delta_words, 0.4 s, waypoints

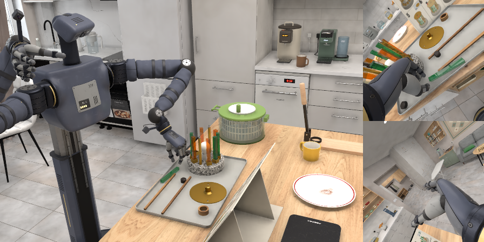R -369 219 961, 92 13 -37, -37 -5 -93, 96, tips 15 -12 123, 21 106 124, 4 106 125, -13 107 122, -28 104 102. L -70 817 1449, 0 100 0, -84 0 55, 11, tips 15 -29 124, 15 -65 126, 6 -44 74, -10 -40 66, -22 -39 59. Camera 866, -2 40 92, 100 6 0

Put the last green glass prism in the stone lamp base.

R down 1 near 1 L down 27 near 15 tipaway 0 open 1t500500500i499500500m500500500r500500500l500500501
